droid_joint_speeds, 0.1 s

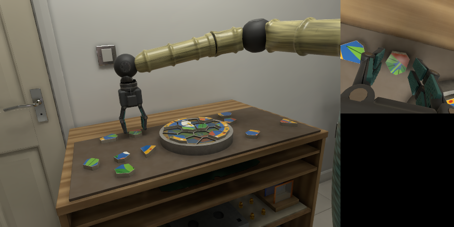R joints 96 12 78 77 98 81 -99, 829 111 47, 0 0 -100, -30 -95 0, 63. Torso joints 633. Base. Camera 74 440 343, 79 -53 -30, -57 -82 -7

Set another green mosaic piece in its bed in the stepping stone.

[-0.04, -0.01, -0.02, -0.01, -0.03, -0.04, 0.00, 0.44, 0.000, 0.000, 0.000, 0.00]
